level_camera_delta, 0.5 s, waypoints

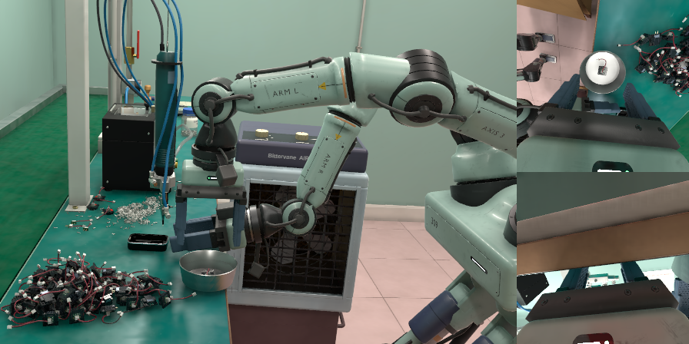R -116 427 981, -97 23 -4, 4 0 -100, 56. L -53 371 863, 0 100 0, -99 0 -11, 80. Camera 451, 2 28 96, 100 -7 0

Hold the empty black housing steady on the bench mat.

R476506499499500503500 L500500500500500500501
